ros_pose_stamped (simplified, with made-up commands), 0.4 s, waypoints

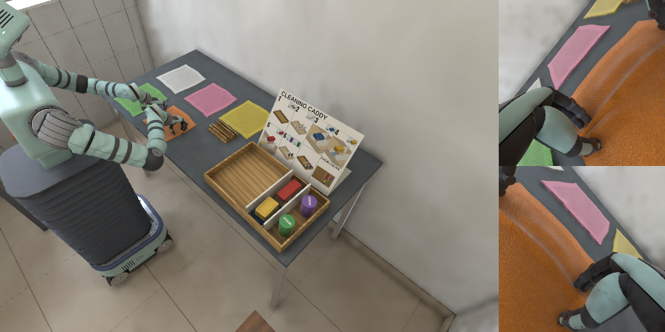R 497 -92 815, 0 0 -100, 100 0 0, 37, tips 12 9 105, 17 56 106, 3 61 105. L 498 82 815, 0 0 -100, -100 1 0, 23, tips 12 -19 105, 18 -54 106, 3 -56 106. Base. Camera 59 -1129 1858, 41 47 -78, 75 -66 0
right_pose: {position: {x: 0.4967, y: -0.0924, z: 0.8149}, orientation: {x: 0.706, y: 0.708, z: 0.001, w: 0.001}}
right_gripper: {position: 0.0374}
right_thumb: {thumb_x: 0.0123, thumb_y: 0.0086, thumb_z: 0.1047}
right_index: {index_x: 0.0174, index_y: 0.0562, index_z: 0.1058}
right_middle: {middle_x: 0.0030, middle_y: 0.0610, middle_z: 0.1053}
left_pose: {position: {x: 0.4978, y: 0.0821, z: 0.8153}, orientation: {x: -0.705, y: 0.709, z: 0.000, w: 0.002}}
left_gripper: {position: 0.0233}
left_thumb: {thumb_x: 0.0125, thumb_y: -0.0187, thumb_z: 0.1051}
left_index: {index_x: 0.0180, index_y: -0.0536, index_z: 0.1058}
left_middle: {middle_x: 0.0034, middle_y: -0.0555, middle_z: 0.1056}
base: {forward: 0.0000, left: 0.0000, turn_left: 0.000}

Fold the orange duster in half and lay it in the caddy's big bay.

right_pose: {position: {x: 0.4956, y: -0.0925, z: 0.8129}, orientation: {x: 0.707, y: 0.708, z: -0.001, w: -0.002}}
right_gripper: {position: 0.0302}
right_thumb: {thumb_x: 0.0132, thumb_y: 0.0078, thumb_z: 0.1047}
right_index: {index_x: 0.0175, index_y: 0.0478, index_z: 0.1054}
right_middle: {middle_x: 0.0030, middle_y: 0.0530, middle_z: 0.1054}
left_pose: {position: {x: 0.4974, y: 0.0822, z: 0.8137}, orientation: {x: -0.705, y: 0.709, z: 0.001, w: 0.001}}
left_gripper: {position: 0.0047}
left_thumb: {thumb_x: 0.0124, thumb_y: -0.0289, thumb_z: 0.1044}
left_index: {index_x: 0.0180, index_y: -0.0432, index_z: 0.1049}
left_middle: {middle_x: 0.0034, middle_y: -0.0463, middle_z: 0.1046}
base: {forward: -0.0001, left: 0.0001, turn_left: 0.000}
